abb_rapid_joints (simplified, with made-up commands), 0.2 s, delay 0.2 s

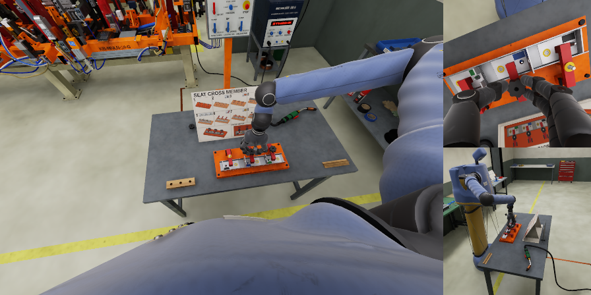R joints 85 48 -111 127 -71 -18 99, 531 -233 102, 0 1 -100, 38 92 0, 25, tips 0 -28 176, 15 16 177, -15 23 179. Torso joints 862. Base. Head -8 58. Camera 124 -16 843, 52 -7 -85, -14 -99 0
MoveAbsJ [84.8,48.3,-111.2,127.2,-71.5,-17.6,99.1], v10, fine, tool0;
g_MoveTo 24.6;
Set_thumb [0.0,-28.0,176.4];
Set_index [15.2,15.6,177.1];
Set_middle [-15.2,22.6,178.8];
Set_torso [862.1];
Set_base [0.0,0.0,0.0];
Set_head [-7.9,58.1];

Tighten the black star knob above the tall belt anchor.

MoveAbsJ [84.9,48.3,-111.2,127.0,-71.6,-17.6,99.3], v20, fine, tool0;
g_MoveTo 36.5;
Set_thumb [0.0,-33.9,176.4];
Set_index [15.2,26.6,177.2];
Set_middle [-15.2,30.0,178.4];
